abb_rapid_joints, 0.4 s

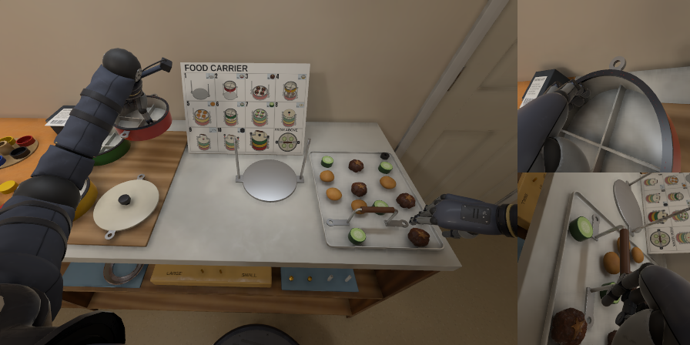R joints 56 87 -69 116 106 -42 -66, 455 -336 929, 33 -8 -94, 24 97 0, 37, tips 15 11 125, 15 82 126, 6 44 74, -10 40 67, -21 39 60. L joints 54 46 -25 81 22 -98 53, 624 488 1010, 0 0 -100, -62 -79 0, 96, tips 15 11 121, 21 -132 106, 4 -130 109, -12 -130 105, -31 -125 83. Torso joints 691. Base. Head 12 48. Camera 128 17 1401, 66 14 -74, 21 -98 0
T_ROB_R: MoveAbsJ [56.4,87.4,-69.4,115.6,105.8,-42.2,-66.0], vmax, fine, tool0;
T_ROB_R: g_MoveTo 37.1;
T_ROB_R: Set_thumb [15.2,10.6,124.7];
T_ROB_R: Set_index [15.0,81.9,125.6];
T_ROB_R: Set_middle [5.8,43.5,74.2];
T_ROB_R: Set_ring [-9.9,40.1,66.6];
T_ROB_R: Set_little [-21.0,38.9,59.8];
T_ROB_L: MoveAbsJ [53.8,45.6,-25.0,80.8,22.5,-98.5,52.5], vmax, fine, tool0;
T_ROB_L: g_MoveTo 96.0;
T_ROB_L: Set_thumb [15.2,10.7,120.9];
T_ROB_L: Set_index [20.5,-131.5,105.6];
T_ROB_L: Set_middle [4.1,-129.9,109.4];
T_ROB_L: Set_ring [-12.3,-130.1,105.1];
T_ROB_L: Set_little [-30.7,-125.1,83.3];
Set_torso [691.3];
Set_base [0.0,0.0,0.0];
Set_head [12.0,47.9];

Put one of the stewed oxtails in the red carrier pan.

T_ROB_R: MoveAbsJ [56.4,87.4,-69.4,115.6,105.8,-42.1,-66.1], vmax, fine, tool0;
T_ROB_R: g_MoveTo 37.0;
T_ROB_R: Set_thumb [14.9,11.0,124.7];
T_ROB_R: Set_index [15.1,81.6,125.6];
T_ROB_R: Set_middle [6.1,43.9,74.3];
T_ROB_R: Set_ring [-10.8,40.2,66.0];
T_ROB_R: Set_little [-21.4,38.9,60.1];
T_ROB_L: MoveAbsJ [53.7,44.4,-24.8,91.9,29.1,-102.2,45.1], vmax, fine, tool0;
T_ROB_L: Set_thumb [26.5,56.9,79.2];
T_ROB_L: Set_index [22.6,-137.5,100.6];
T_ROB_L: Set_middle [0.0,-152.7,88.6];
T_ROB_L: Set_ring [-15.3,-149.1,86.1];
T_ROB_L: Set_little [-30.9,-125.8,82.6];
